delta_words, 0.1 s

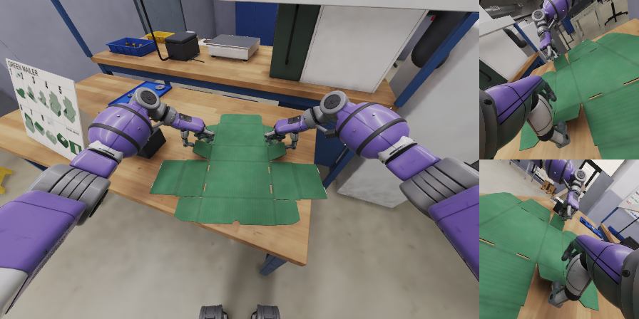R 145 431 426, -13 99 3, -96 -14 24, 30, tips 16 16 107, 16 78 108, 6 43 74, -10 40 66. L -147 431 436, 14 99 3, -97 14 -17, 30, tips 16 -16 107, 16 -78 107, 6 -44 74, -10 -40 66. Base. Head 0 50. Camera 476, 0 77 64, 100 0 0

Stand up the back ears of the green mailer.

R left 15 up 10 away 1 tipaway 0 close 2t500501499i500500500m500500500r500500500 L right 15 up 10 tipaway 0 close 2t500499499i500500500m501500500r500501500 B500500500
